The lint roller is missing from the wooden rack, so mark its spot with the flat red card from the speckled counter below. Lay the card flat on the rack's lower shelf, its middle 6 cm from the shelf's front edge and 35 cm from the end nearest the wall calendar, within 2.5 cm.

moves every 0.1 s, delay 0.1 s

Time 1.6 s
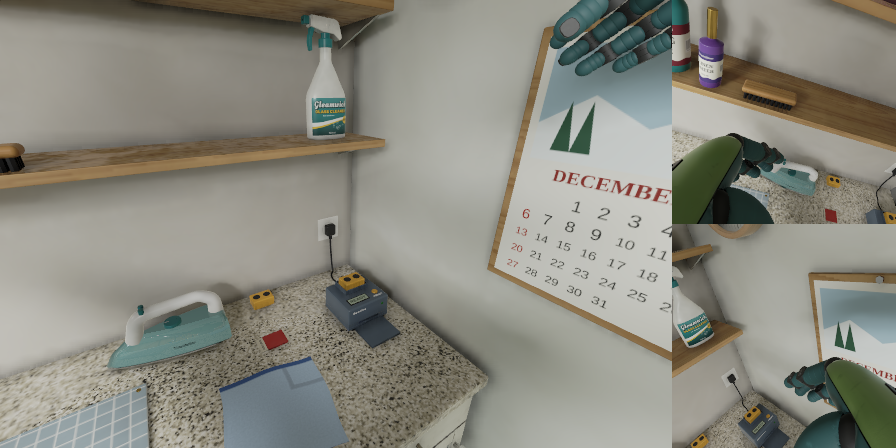C524 R543488315439566544556497583096t515488623i521606624m504606625r487607622l472604602e619504234 L417490291552564556580485442096t515512623i521394624m504394625r487393622l472396602e367520215

hold
Lm500502500
Li498500500m500519499r500511501l500502501
Li496500500m500544485r500542494l502524507
Li495500500m502555462r502563467l506554496
Lm502541456r503551448l507561468
Li498500500m502518469l505539455
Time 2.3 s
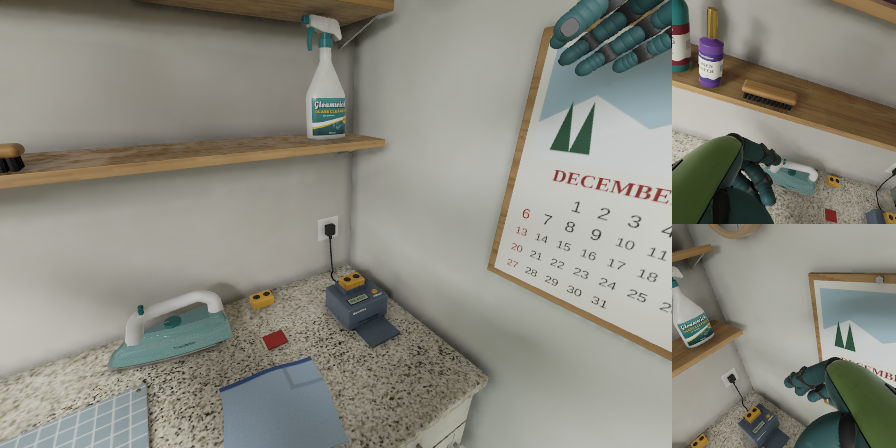C524 R543488315439566544556497583096t515488623i521606624m504606625r487607622l472604602e619504234 L417490291552564556580485442076t515512623i517395624m505447599r488449603l476437606e367520215

Ll501511465
Lm500501494l500499484
Li500501500m500500495r500499495l500499494
L501504504500498499500t500499500i500501500l501500497
L503510509499495496500t500486504i500514504m500500497r500500496l501500497
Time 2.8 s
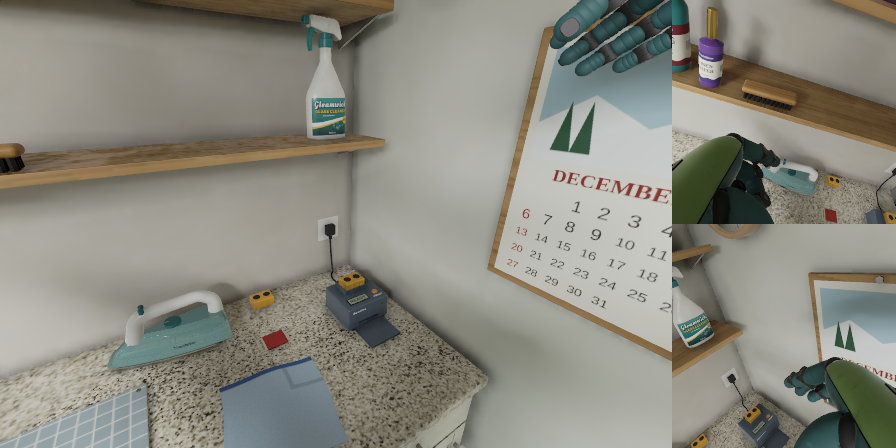C524 R543488315439566544556497583096t515488623i521606624m504606625r487607622l472604602e619504234 L417490291552564556580485442071t515512623i516396624m506456575r490460568l478461561e367520215

L505518516498492494500t500498501i500503501m501500500r500500499l500500499
L507524522498489492500t500499500m500500501
L508529526498487490500t500503499m500500501
L509533528499485489500
L509534527499485488500
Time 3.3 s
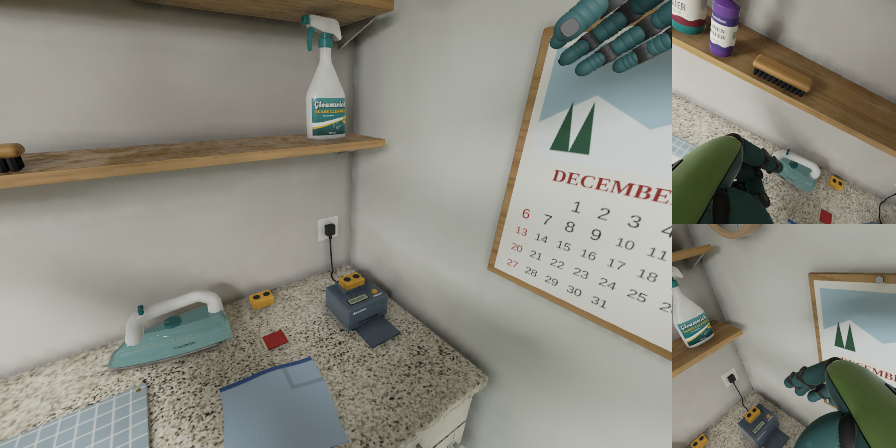C524 R543488315439566544556497583096t515488623i521606624m504606625r487607622l472604602e619504234 L421504304549557566587470462063t515508624i516403626m506456575r490460566l478461559e367520220

L509534526499485488500e502498511
L509534525499486488500e503497512
L510534525499486487500e503499515
L509534525499486486500e503500517
L509534524499486486500
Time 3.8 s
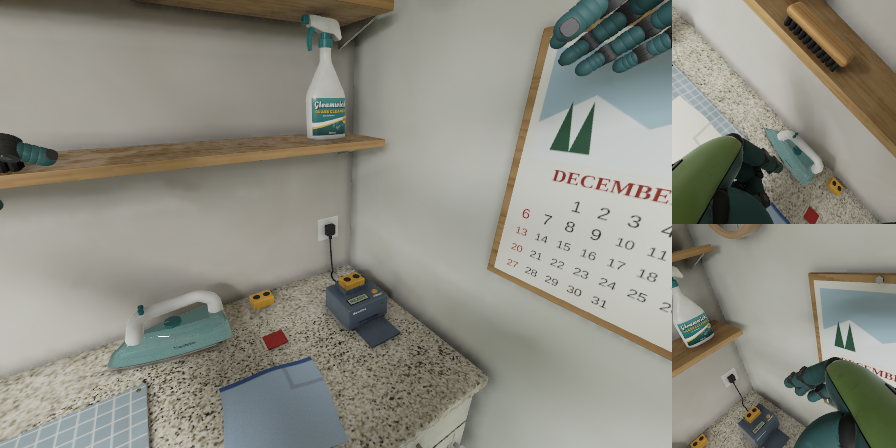C524 R543488315439566544556497583096t515488623i521606624m504606625r487607622l472604602e619504234 L426520317543549576585450484063t515508624i516403626m506456575r490460566l478461559e368520226

L509532523500487487500
L510531523500487487500
L510531522500487486500
L510531521500487486500
L510530520500488486500e506501520
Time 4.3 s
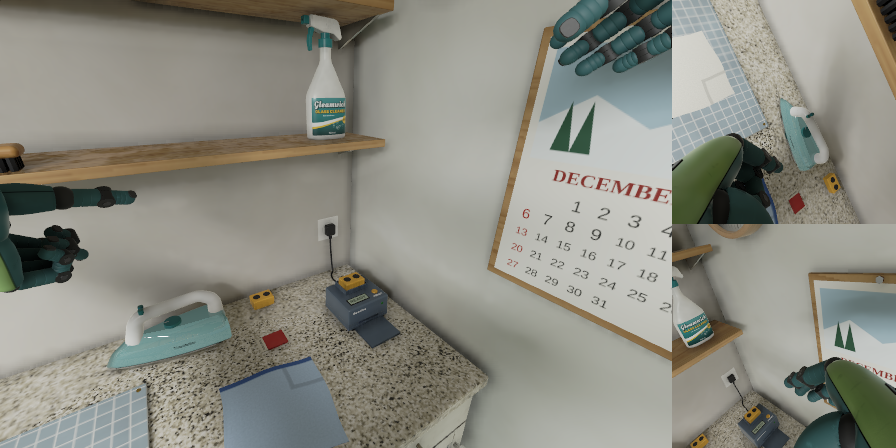C524 R543488315439566544556497583096t515488623i521606624m504606625r487607622l472604602e619504234 L431539331533538587569428505063t515508624i516403626m506456575r490460566l478461559e371521240

L510529520500488485500
L510528519500488485500
L510528518500488486500
L510526518500488486500
L510526517500488485500
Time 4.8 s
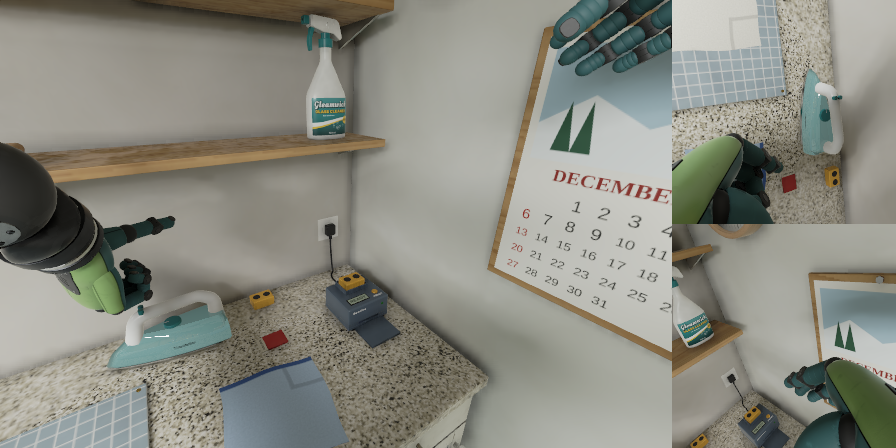C524 R543488315439566544556497583096t515488623i521606624m504606625r487607622l472604602e619504234 L436553340523531592547414518063t515508624i516403626m506456575r490460566l478461559e374523249

L510526516501488485500
L509525516501488485500e506508517
L510524516500489485500
L510523515500489485500
L510524514501489485500
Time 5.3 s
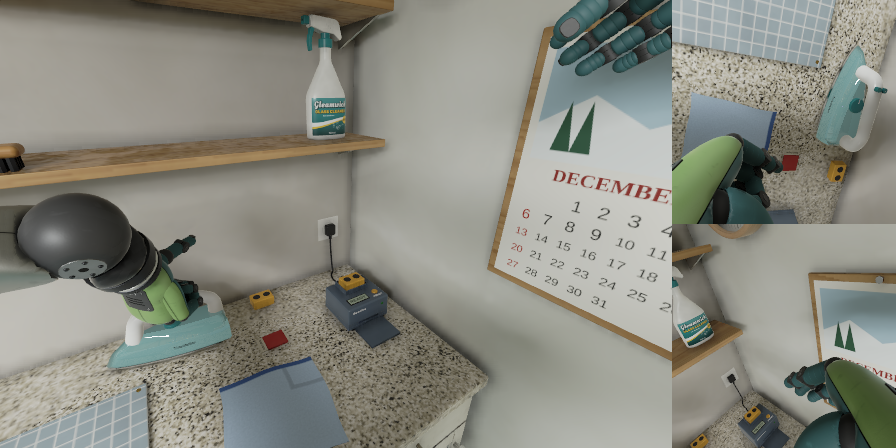C524 R543488315439566544556497583096t515488623i521606624m504606625r487607622l472604602e619504234 L442568351508526596512404525063t515508624i516403626m506456575r490460566l478461559e378529261

L509523514501489485500
L509522514500489485500
L509522514500489485500
L509521514501489485500
L509521513500489485500e505513512
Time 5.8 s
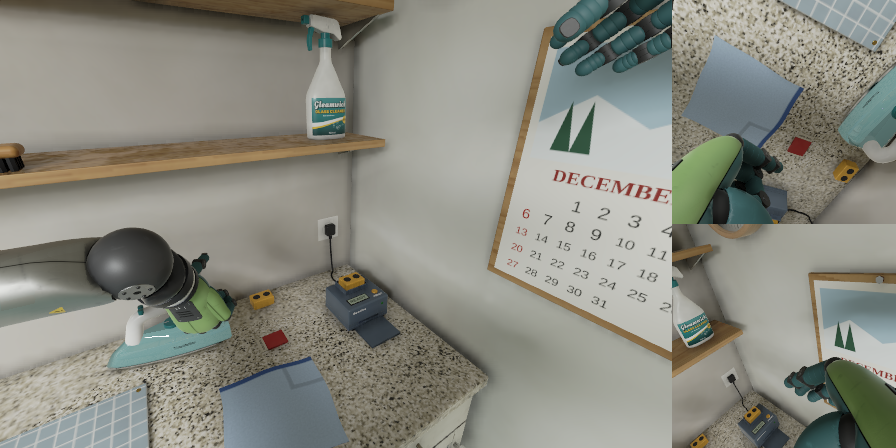C524 R543488315439566544556497583096t515488623i521606624m504606625r487607622l472604602e619504234 L446579357495525597483404524063t515508624i516403626m506456575r490460566l478461559e380536268

L509521513500489485500
L509521513500489485500
L508520513500489485500
L508519513500489485500
L508519513500489485500
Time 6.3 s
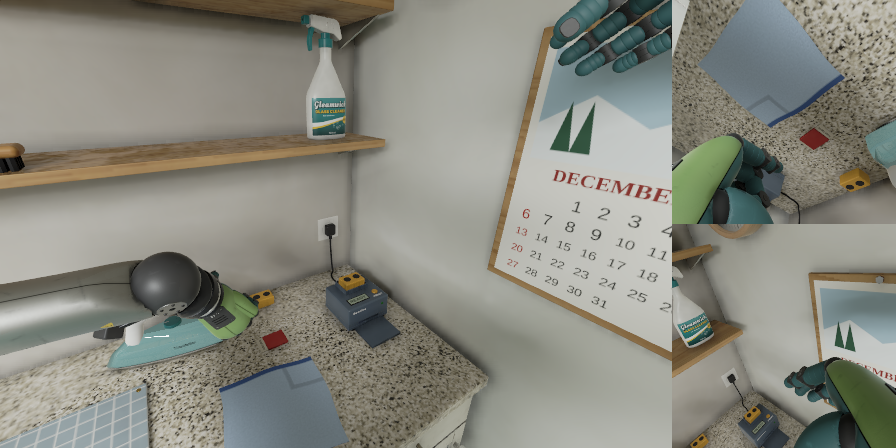C524 R543488315439566544556497583096t515488623i521606624m504606625r487607622l472604602e619504234 L450590365482529594452414517063t515508624i516403626m506456575r490460566l478461559e383544275

L508520513500489485500
L508519513500489485500
L508518513500489485500e506516508
L508518512499489485500
L508518512499489485500
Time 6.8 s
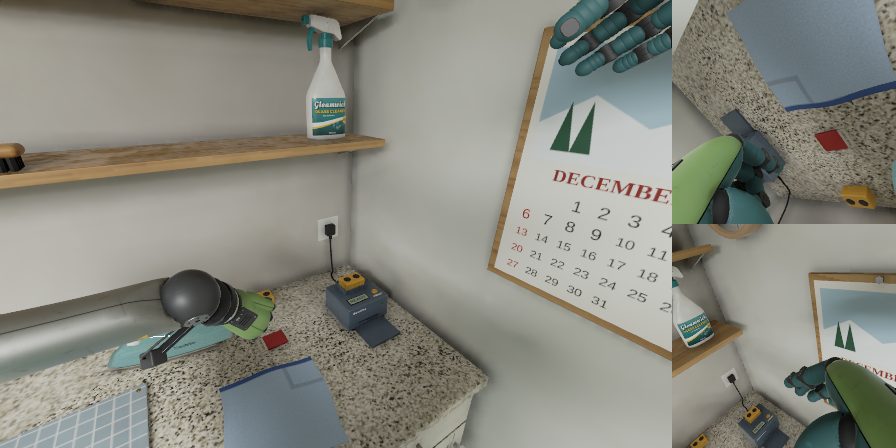C524 R543488315439566544556497583096t515488623i521606624m504606625r487607622l472604602e619504234 L455602372470538588425434503063t515508624i516403626m506456575r490460566l478461559e388556281

L508517513500489485500
L508516513499489486500
L508516513499488486500
L508516512499488485500
L507516512499488485500
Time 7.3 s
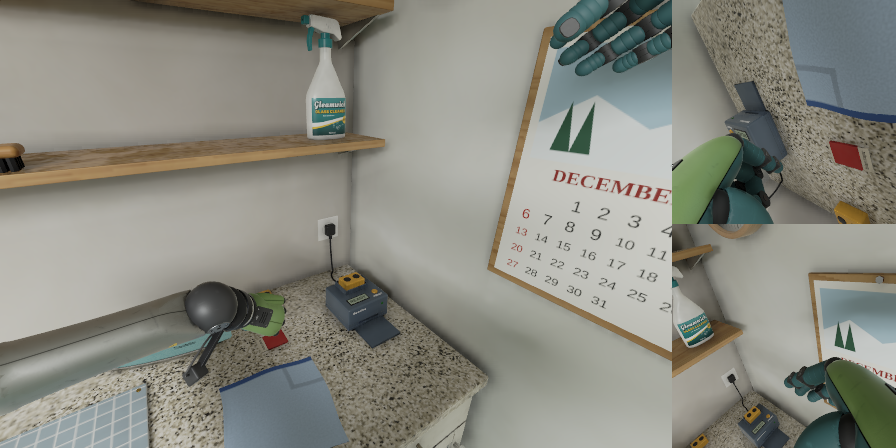C524 R543488315439566544556497583096t515488623i521606624m504606625r487607622l472604602e619504234 L459610379464548580412455487063t515508624i516403626m506456575r490460566l478461559e392565284

L507515512499488486500
L507514512498488486500e511515505
L506514511498488486500e511514505
L506515511498488486500
L506515510498488486500
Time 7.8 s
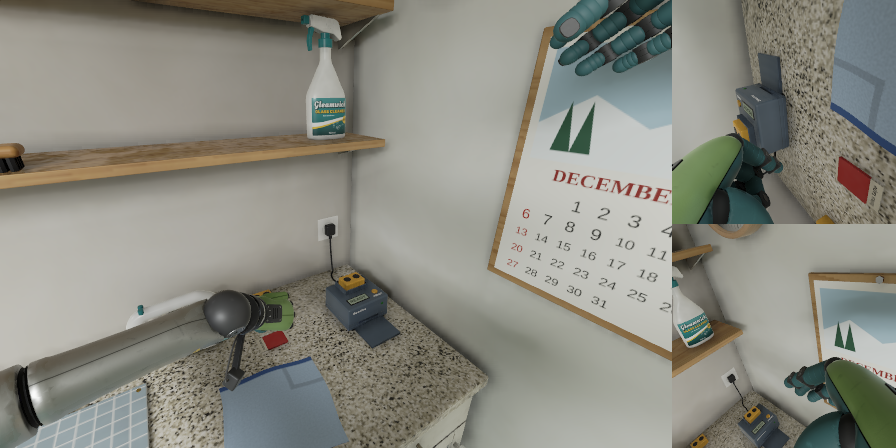C524 R543488315439566544556497583096t515488623i521606624m504606625r487607622l472604602e619504234 L462619385461561569408479467063t515508624i516403626m506456575r490460566l478461559e397575287

L506515510498489487500
L506515509498489487500
L505512507498490489500e511520500
L504509505498493492500e510519499
L501506503499496496500e506513499
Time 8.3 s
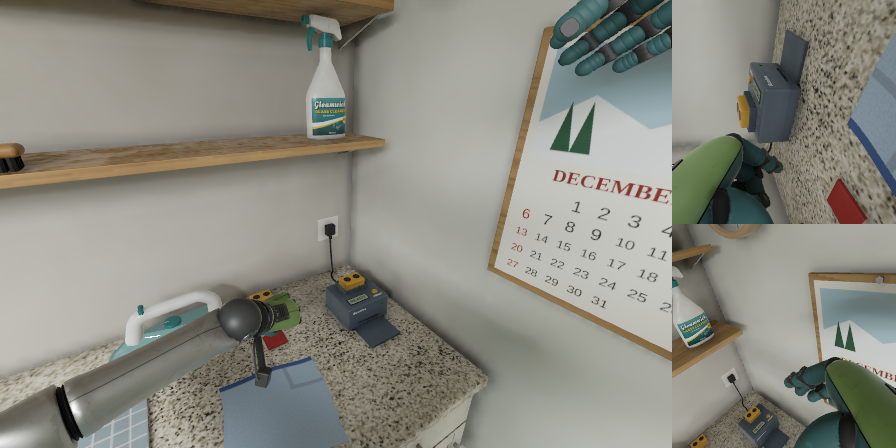C524 R543488315439566544556497583096t515488623i521606624m504606625r487607622l472604602e619504234 L465627389464573558414498450063t515508624i516403626m506456575r490460566l478461559e404586288

L500503501500498498500
hold
hold
L500501501
L497508505e504507499
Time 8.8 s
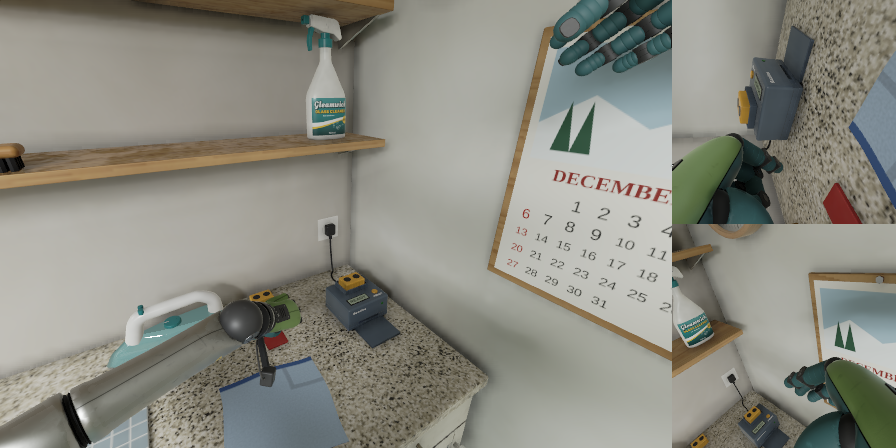C524 R543488315439566544556497583096t515488623i521606624m504606625r487607622l472604602e619504234 L466628390465575557415500447063t515508624i516403626m506456575r490460566l478461559e406589287

L494516509e508514498
L492523513500501501500e510514499
L490526515e510509501
L491526514
L493523511501501500500
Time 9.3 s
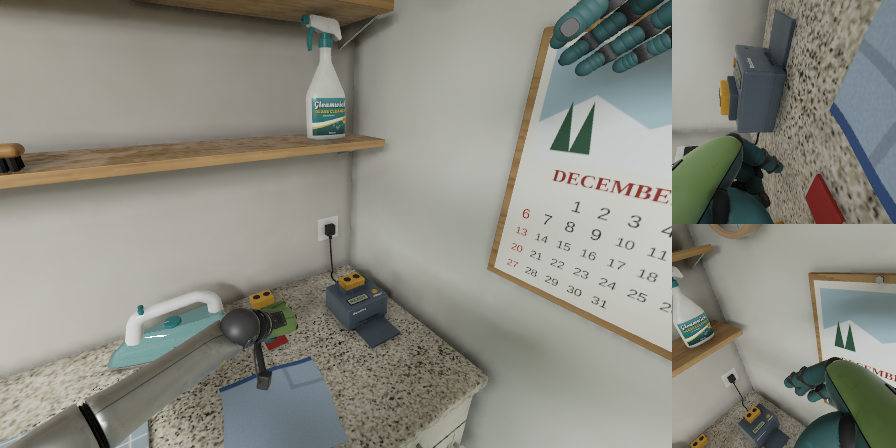C524 R543488315439566544556497583096t515488623i521606624m504606625r487607622l472604602e619504234 L462638396465574557415499448063t515508624i516403626m506456575r490460566l478461559e410594287

L496518507
L497513504
L498512502
L498512502
L499512502
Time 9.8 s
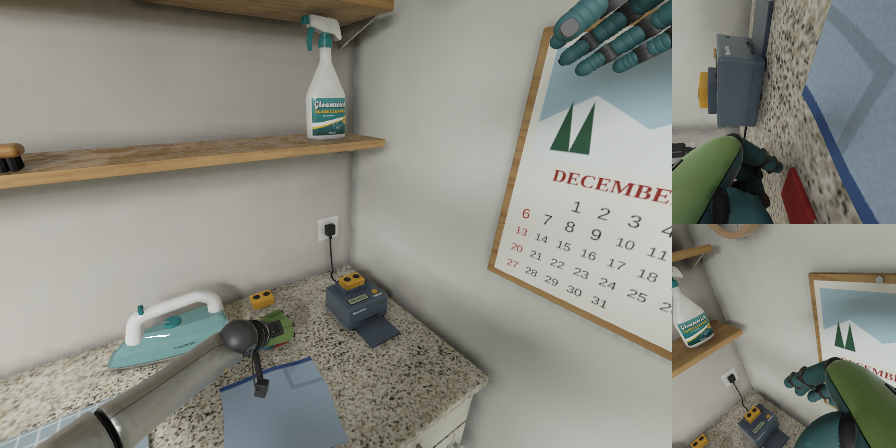C524 R543488315439566544556497583096t515488623i521606624m504606625r487607622l472604602e619504234 L460647399465574558414500449063t515508624i516403626m506456575r490460566l478461559e414597288

L499510501
L499509500i500495499
Li502495499
Lt503498501i503495499
Li503496499
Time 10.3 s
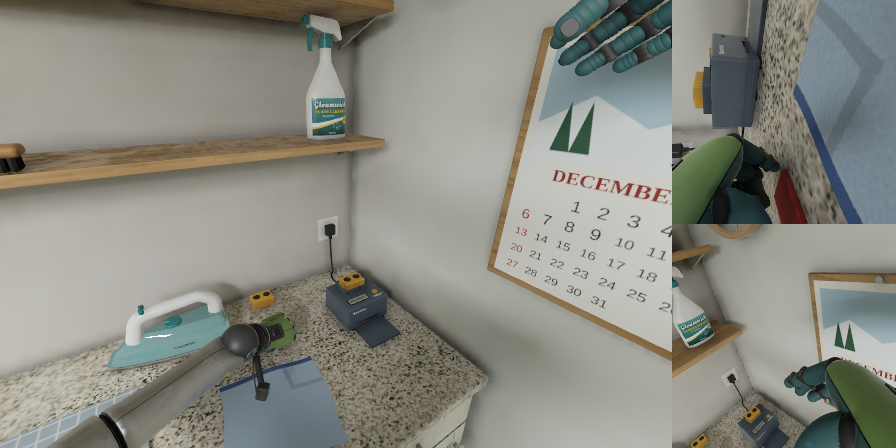C524 R543488315439566544556497583096t515488623i521606624m504606625r487607622l472604602e619504234 L460649400466574558414501449067t512509623i513399625m506456575r490460566l478461559e415599288

L498506500t504495501i503500500
L498502500t503494501i502504501
L498499500
L499499500t503494500
L499500500499500500500t502495500
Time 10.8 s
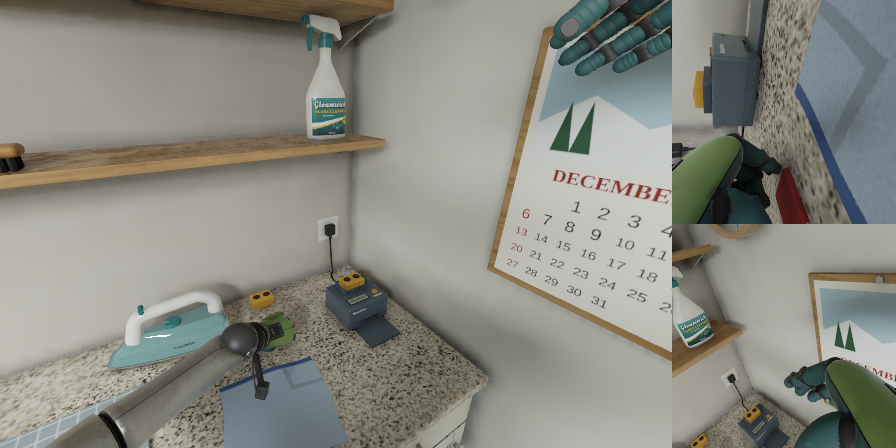C524 R543488315439566544556497583096t515488623i521606624m504606625r487607622l472604602e619504234 L460648400466574558414500449058t513504624i514405626m506456575r490460566l478461559e415598288

Lt502495500i501498499
Lt501494500i501493498
Lt501494500
Lt502493500
Lt502493501
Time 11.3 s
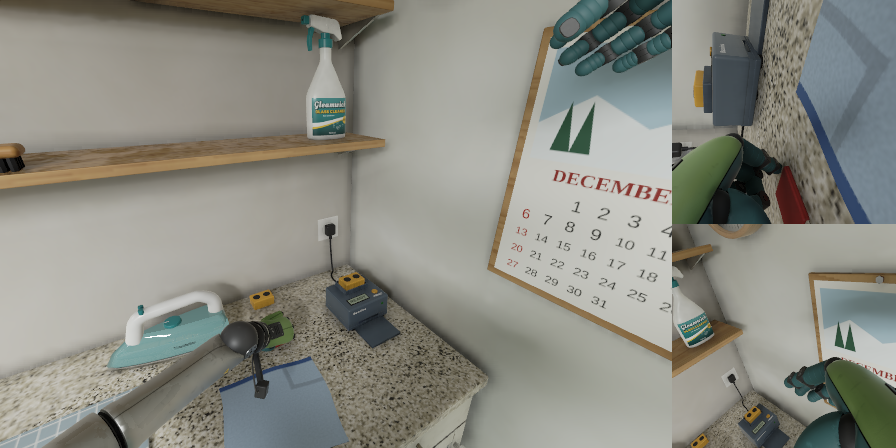C524 R543488315439566544556497583096t515488623i521606624m504606625r487607622l472604602e619504234 L460648400466574557414500449053t513498624i514403626m506456575r490460566l478461559e415598288

Lt502497500i501497499
Lt502494501i501502501m500500498r500500499l501500499
L500500500t502492500i501504501m500500497r500500497l501500497
L500493500i500504501m500500497
L500485500i500505501m500500497r500500497e494491502
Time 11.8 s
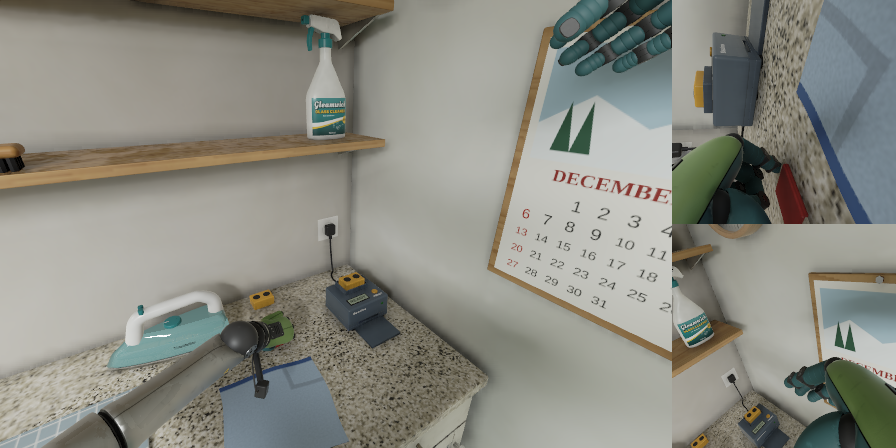C524 R543488315439566544556497583096t515488623i521606624m504606625r487607622l472604602e619504234 L460648400466574557414500449050t514495624i515402626m506456572r490460564l479461558e415598288

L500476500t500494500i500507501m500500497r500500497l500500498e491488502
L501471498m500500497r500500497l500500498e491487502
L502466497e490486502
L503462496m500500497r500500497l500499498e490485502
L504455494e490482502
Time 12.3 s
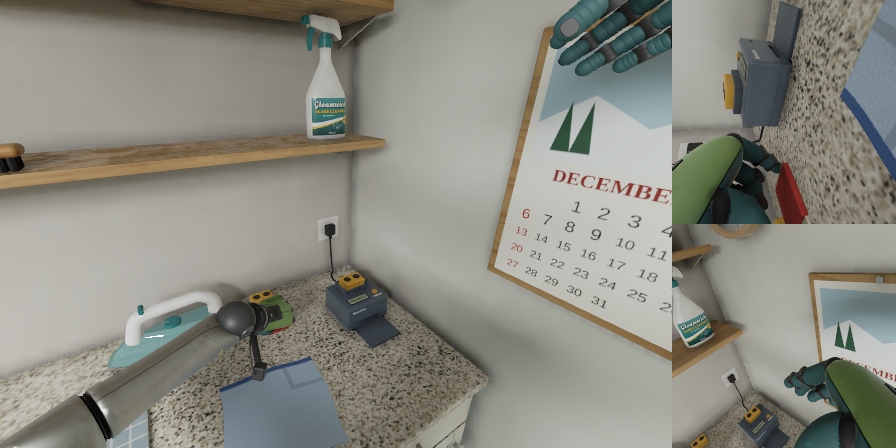C524 R543488315439566544556497583096t515488623i521606624m504606625r487607622l472604602e619504234 L460633398465574557414500449050t515494624i515403626m506456568r490460560l479461555e411592289

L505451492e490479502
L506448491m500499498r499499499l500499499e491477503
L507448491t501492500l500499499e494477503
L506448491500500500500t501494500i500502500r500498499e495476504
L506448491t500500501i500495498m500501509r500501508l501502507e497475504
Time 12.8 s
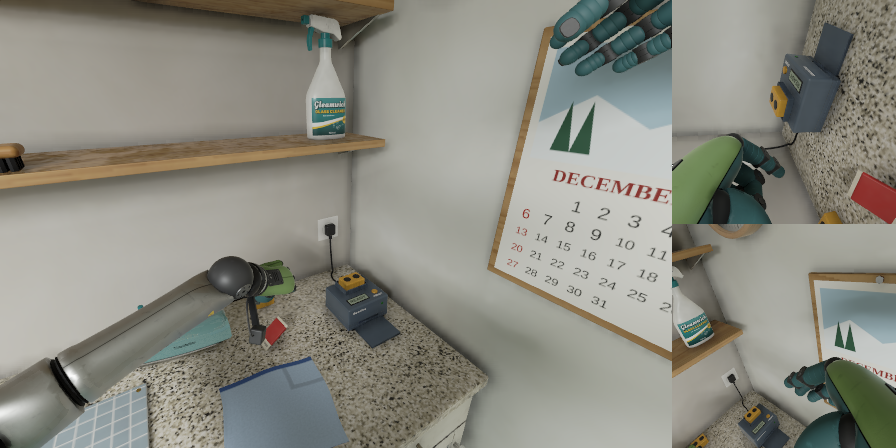C524 R543488315439566544556497583096t515488623i521606624m504606625r487607622l472604602e619504234 L463603393465574558414500449039t515486624i515409627m506455565r490459558l478459553e405578291

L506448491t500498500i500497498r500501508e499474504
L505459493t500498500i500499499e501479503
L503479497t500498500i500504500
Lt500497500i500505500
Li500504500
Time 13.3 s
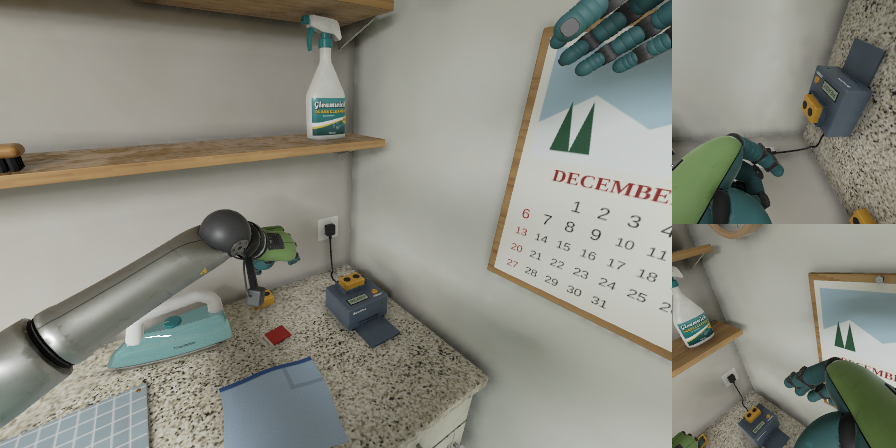C524 R543488315439566544556497583096t515488623i521606624m504606625r487607622l472604602e619504234 L465586390465574558414500449036t515484625i515409626m506457574r490460566l479461560e405570292

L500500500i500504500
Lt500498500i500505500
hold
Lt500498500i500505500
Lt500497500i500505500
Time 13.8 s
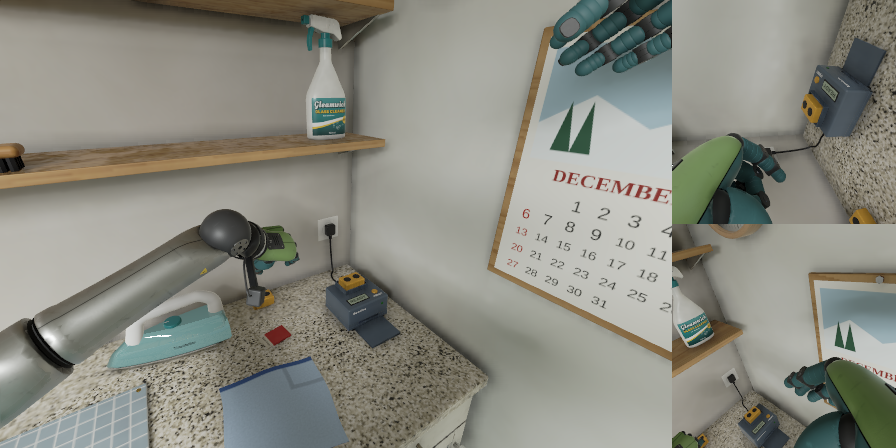C524 R543488315439566544556497583096t515488623i521606624m504606625r487607622l472604602e619504234 L465586390465574558414500449030t515481624i515416625m506456574r490460566l479461560e405570292

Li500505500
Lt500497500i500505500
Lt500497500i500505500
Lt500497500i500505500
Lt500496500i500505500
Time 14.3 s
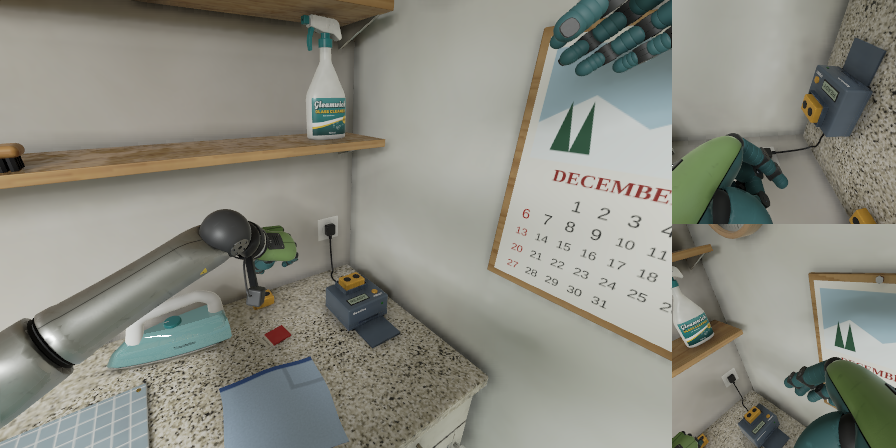C524 R543488315439566544556497583096t515488623i521606624m504606625r487607622l472604602e619504234 L465586390465574558414500449022t515477625i515424626m506456574r490460566l479461560e405570292

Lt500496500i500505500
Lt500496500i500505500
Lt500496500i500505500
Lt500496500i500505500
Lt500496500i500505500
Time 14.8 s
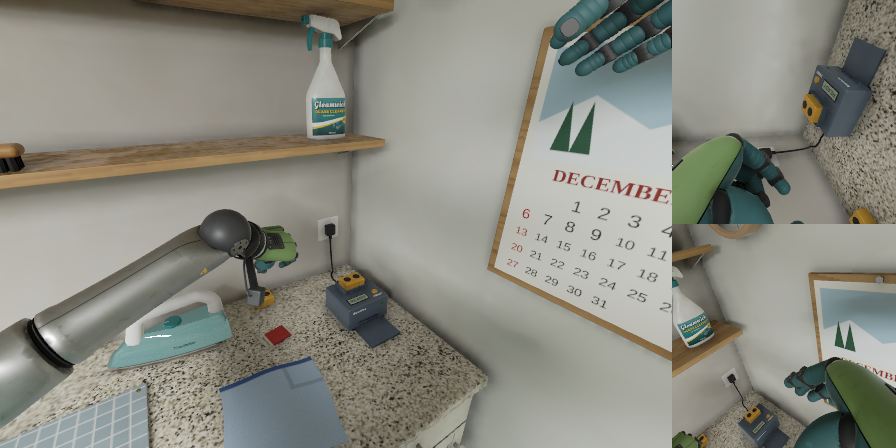C524 R543488315439566544556497583096t515488623i521606624m504606625r487607622l472604602e619504234 L465586390465574558414500449013t515472625i515431626m506457574r490460566l479461560e405570292

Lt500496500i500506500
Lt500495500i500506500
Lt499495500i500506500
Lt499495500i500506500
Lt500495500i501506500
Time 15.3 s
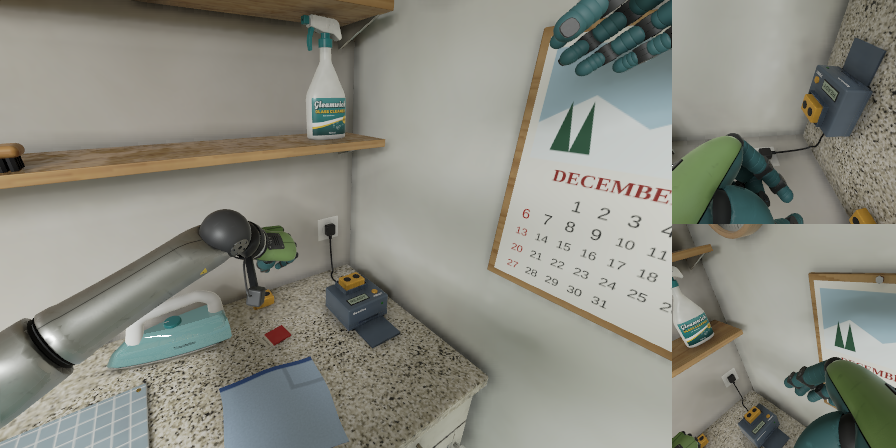C524 R543488315439566544556497583096t515488623i521606624m504606625r487607622l472604602e619504234 L465586390465574558414500449001t515464625i516440626m506456574r490460566l479461560e405570292

Lt500495500i501506500
Li500505500
L501505500t500508500i499494500
L501513502500498500500t500514499i499487499
L502518503500497500500t500519499i499482499
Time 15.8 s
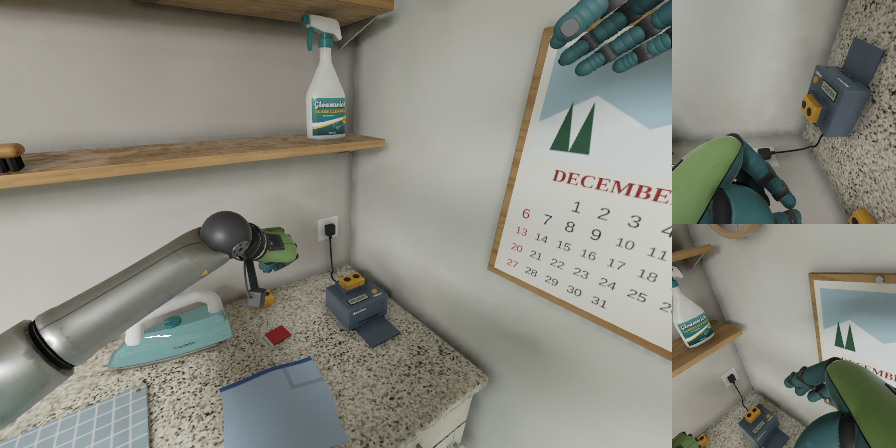C524 R543488315439566544556497583096t515488623i521606624m504606625r487607622l472604602e619504234 L466589391465574557415500448003t515467625i516440626m506456574r490460566l479461560e406571292

L502519503500497500500t500519500i499481500
L502519502500498500500t500519500i500481500
L502520502500498500500t500519500i500482500
L502520503500497500500t500518500i500482500
L502520503500497500500t500518500i500484500
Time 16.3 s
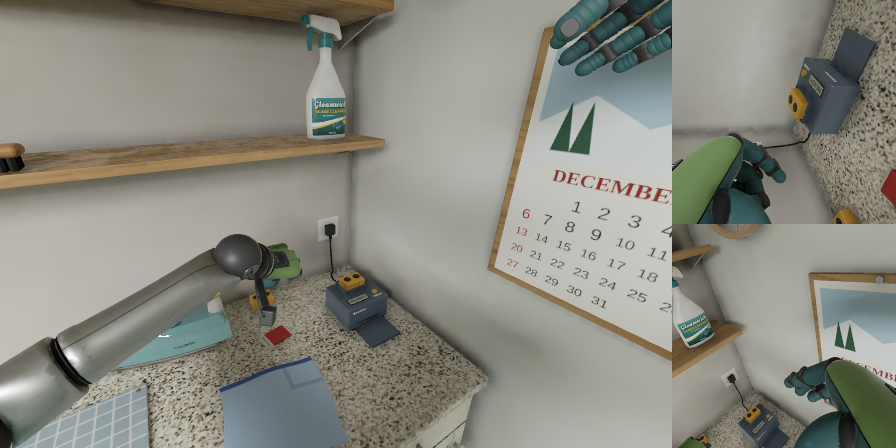C524 R543488315439566544556497583096t515488623i521606624m504606625r487607622l472604602e619504234 L466598392462574555417500444043t515493624i515413626m506456574r490460566l479461560e407575292

L502519503500498500500i500489500
L502519503500498500500
L502520503500497500500e504507500
L502519503500497500500
L502519502500497500500
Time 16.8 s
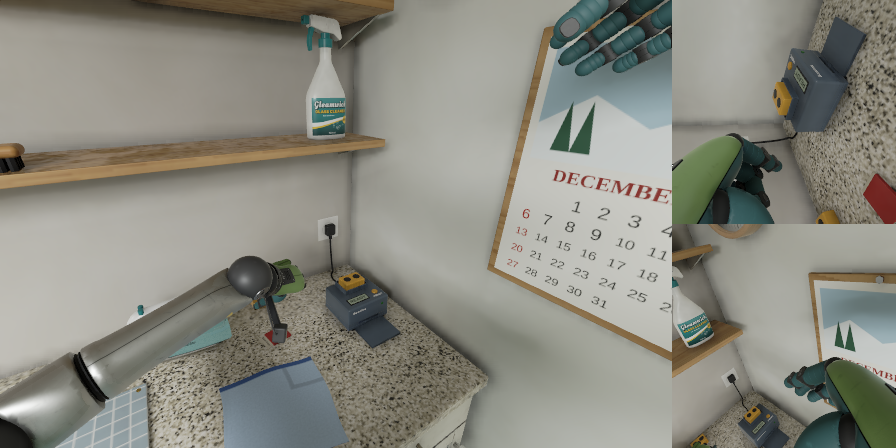C524 R543488315439566544556497583096t515488623i521606624m504606625r487607622l472604602e619504234 L467609394460574553420500440064t515508624i515401626m506456574r490460566l479461560e410580292

L502520502
L501519503501498500500
L501519503500497500500
L502519503500497500500
L502520503500497500500
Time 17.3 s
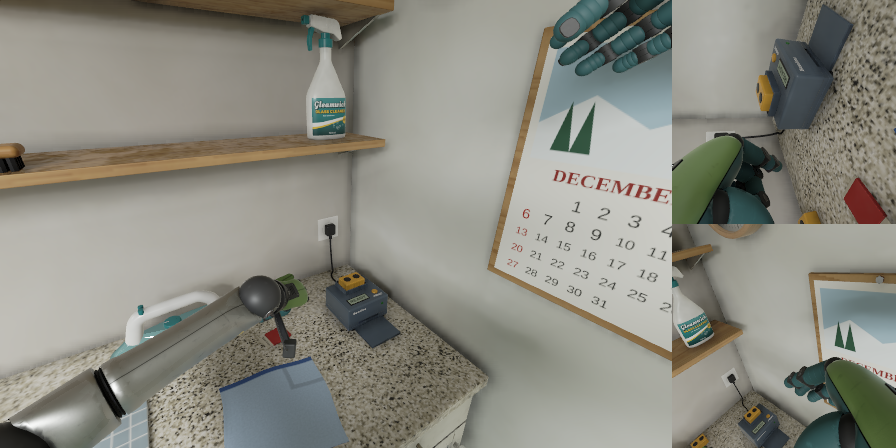C524 R543488315439566544556497583096t515488623i521606624m504606625r487607622l472604602e619504234 L468619395457574551423500436064t515508624i515401626m506456574r490460566l479461560e414586292

L502520502500498500500
L502518502500498500500
L501514502500498500500
hold
hold
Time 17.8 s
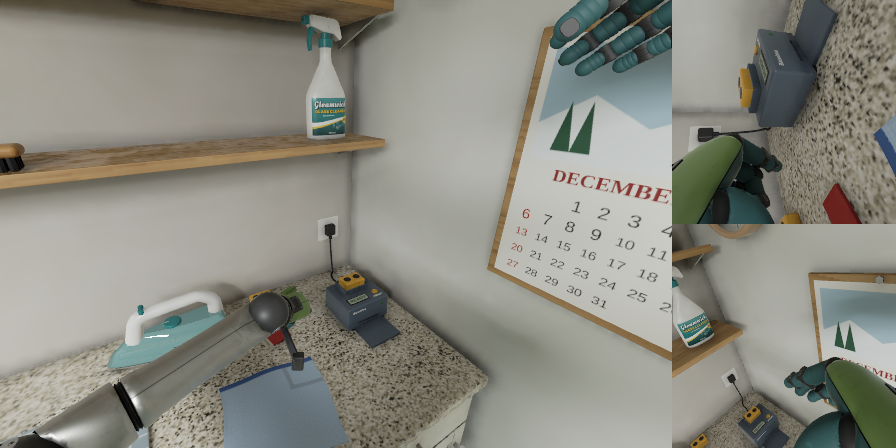C524 R543488315439566544556497583096t515488623i521606624m504606625r487607622l472604602e619504234 L469629396455575549426500433064t515508624i515401626m506456574r490460566l479461560e418591292

hold
hold
L496507503
L492514507
L488521511500501500500
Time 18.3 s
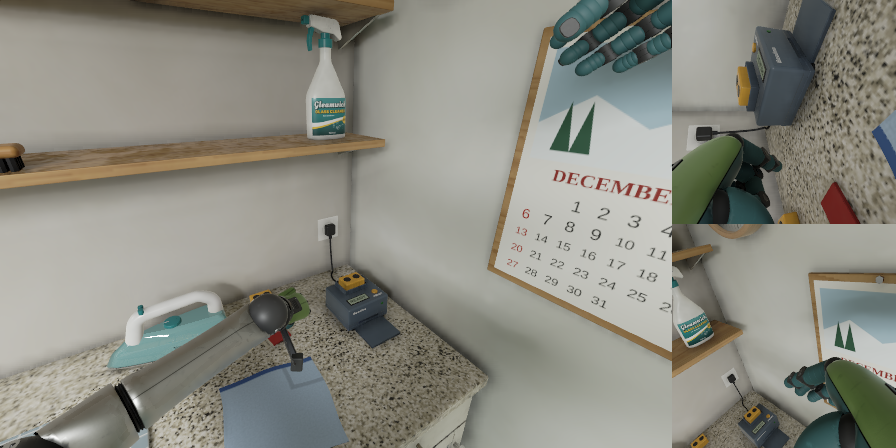C524 R543488315439566544556497583096t515488623i521606624m504606625r487607622l472604602e619504234 L468631397455575549426500433064t515508624i515401626m506456574r490460566l479461560e418591292

L487525512
L488524510501501500500
L492519508
L495515505
L497513503
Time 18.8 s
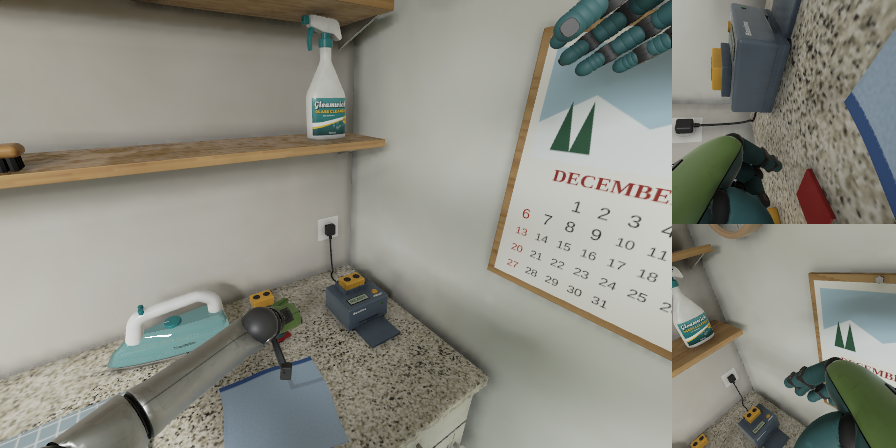C524 R543488315439566544556497583096t515488623i521606624m504606625r487607622l472604602e619504234 L462643403456574550425500434064t515508624i515401626m506456574r490460566l479461560e422595291

L497511502
L498511502
L499511501
L499510501e503500501
L499506500
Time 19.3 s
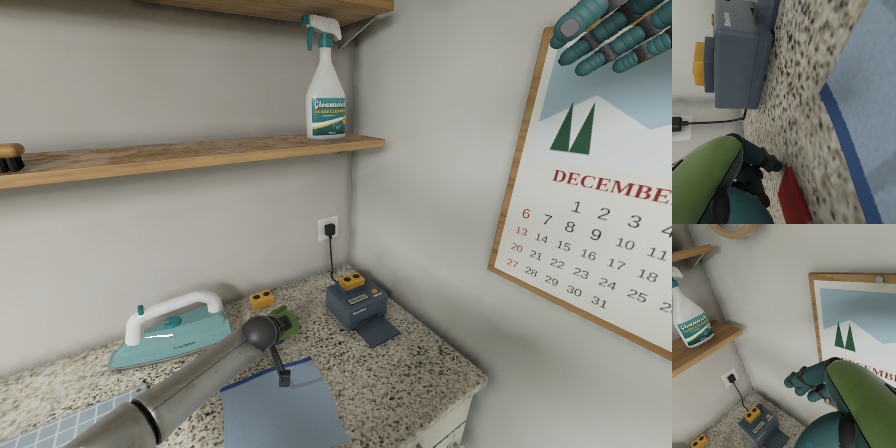C524 R543488315439566544556497583096t515488623i521606624m504606625r487607622l472604602e619504234 L461648404456574551425501434065t514508624i515401626m506456574r490460566l479461560e424597291

L499503500
Li501497499
Lt502499500
Lt502497500i501499499
Lt502494500i501502499
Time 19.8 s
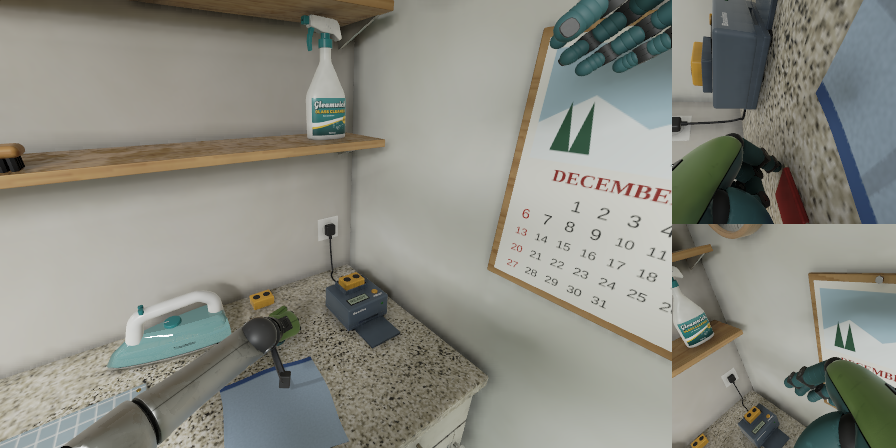C524 R543488315439566544556497583096t515488623i521606624m504606625r487607622l472604602e619504234 L461649404456574551425501434065t514509624i514401626m506456574r490460566l479461560e424597292

Lt501493501
Lt502492501i501502500
Lt502493501i501507501
Li501508501
L499503500499500500500t502494500i501506500
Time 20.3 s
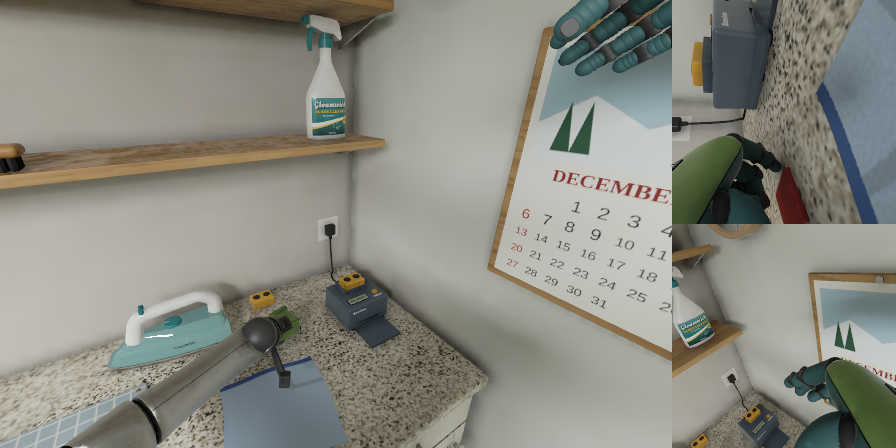C524 R543488315439566544556497583096t515488623i521606624m504606625r487607622l472604602e619504234 L461648404456574551425501434058t513503624i514403625m506456574r490460566l479461560e424597292

Lt502494500i501506500
Lt502494500i501507500
Lt502493501i501508501
Lt502496501i501505501
Lt503491501i502508501m500500499r500500499l500500499
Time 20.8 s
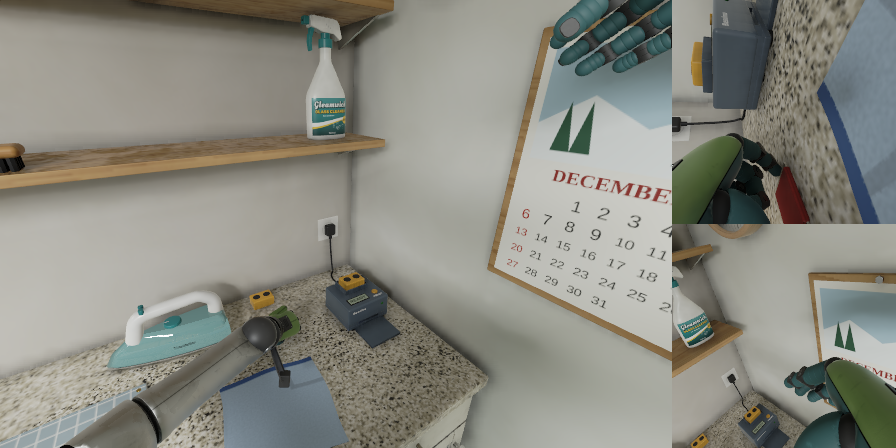C524 R543488315439566544556497583096t515488623i521606624m504606625r487607622l472604602e619504234 L461648404456574551425501434052t512499624i514407625m506456574r490460566l479461560e424596292

L499502499t503490501i502510501m500500497r500500497l500500497
L499496500l501500497
L499487500m500500497r500500497
L500476500t501491500m500500497r500500497l501499497
L501470498
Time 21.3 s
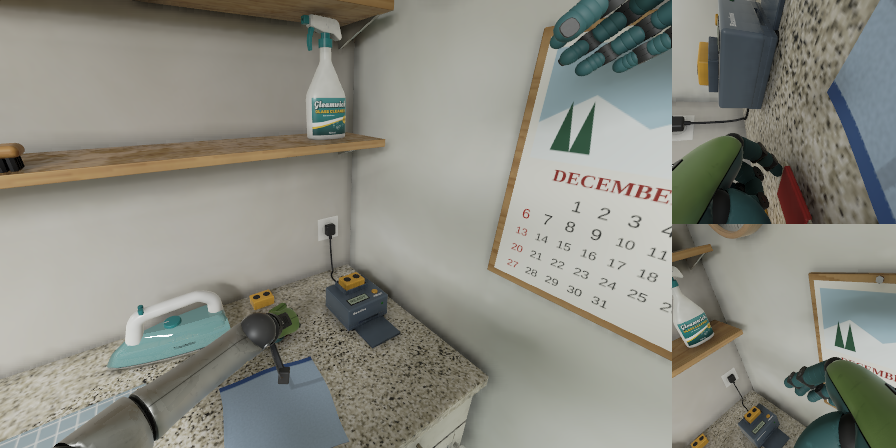C524 R543488315439566544556497583096t515488623i521606624m504606625r487607622l472604602e619504234 L461643404456574550425500434051t515498624i515408625m506456570r490460562l479461556e422595292

L501467497500501500500t499491500m500500497r500500497l500500498
L502465496m500500497r500499497l500499498
L503458494500501500500e486481502
L505452490500502500500m500499497e485477502
L506448489e486477502
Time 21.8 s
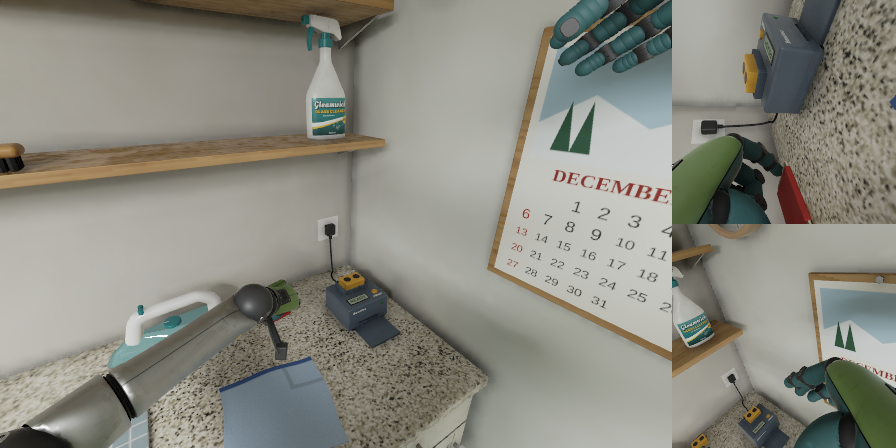C524 R543488315439566544556497583096t515488623i521606624m504606625r487607622l472604602e619504234 L463621401457574552423500436051t514498624i515408625m506456566r490459558l479459553e415586293

L506448489500502500500r500499499l500499499e490477502
L506448489e491476502
L505448488499502500500
L506448488499502500500
L506448488500502500500
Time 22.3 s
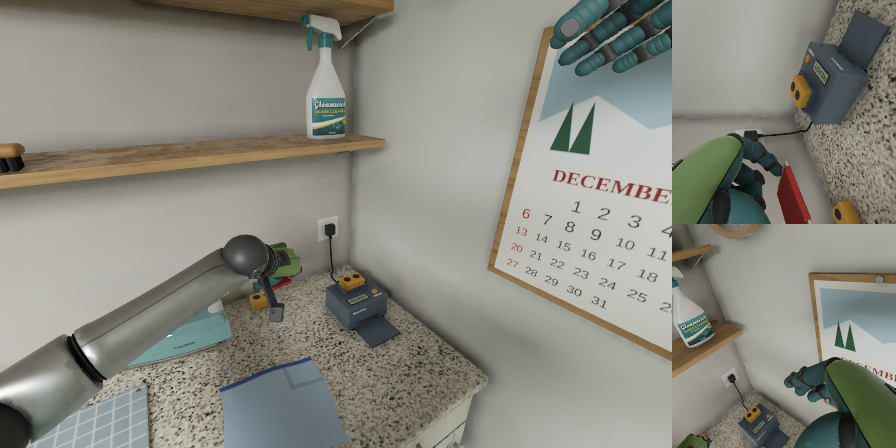C524 R543488315439566544556497583096t515488623i521606624m504606625r487607622l472604602e619504234 L465596395459574553421500438051t514498624i515408625m506455564r490458557l479459552e411576293

L505448489500502500500
L505448489500502500500e499471502
L506448488500502500500
L505447489500502500500
L504447492500502500500
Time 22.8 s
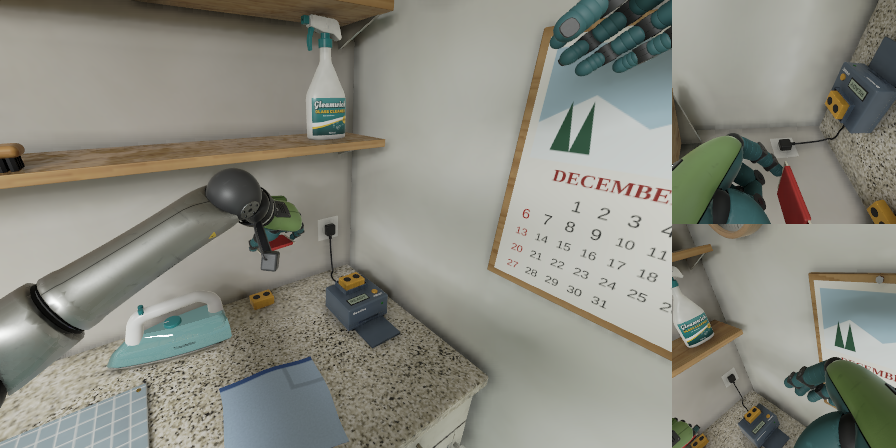C524 R543488315439566544556497583096t515488623i521606624m504606625r487607622l472604602e619504234 L468567388461574555419500442051t514498624i515408625m506455564r490458557l479458552e410561294

L501447495500502500500
L499447499500502500500
L497447503500502500500
L495447505500502500500
L495448505500502501500
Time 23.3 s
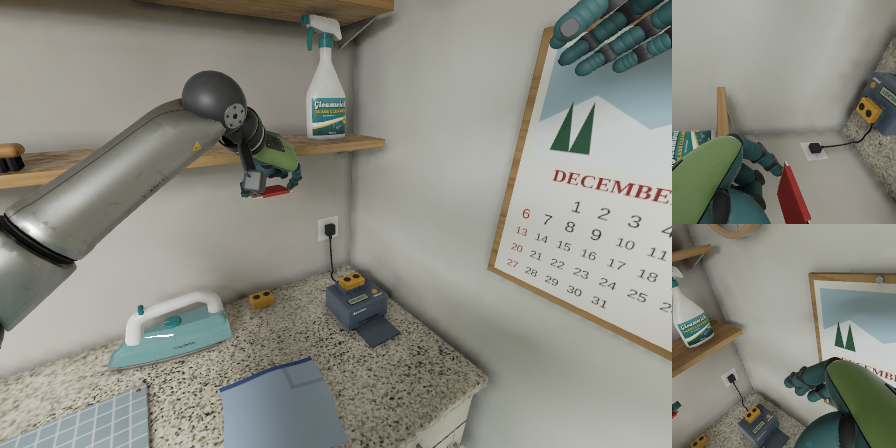C524 R543488315439566544556497583096t515488623i521606624m504606625r487607622l472604602e619504234 L468538387463574557417500445051t514498624i515408625m506455564r490458557l479458552e416545295

L495449505501502501500
L496453504501502500500
L496463503
L497474503
L498486502
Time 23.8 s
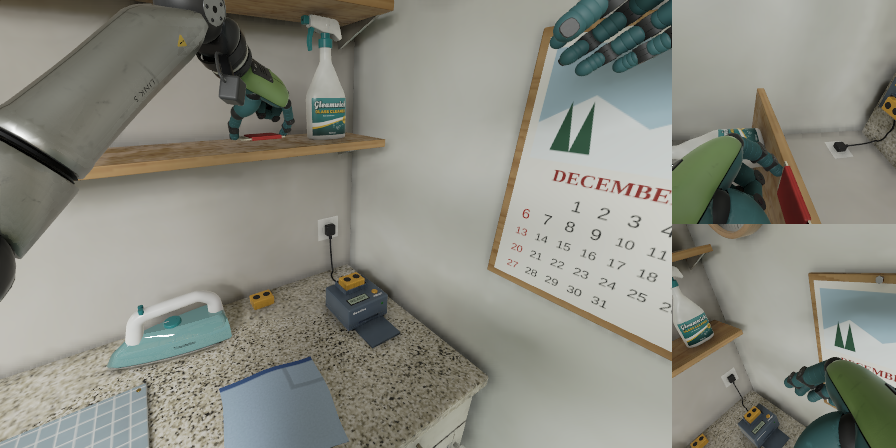C524 R543488315439566544556497583096t515488623i521606624m504606625r487607622l472604602e619504234 L466514390464573558415500447051t514498624i515408625m506455564r490458557l479458552e428527293

L500495501
hold
hold
L495503508503500502500
L489506517507500504500
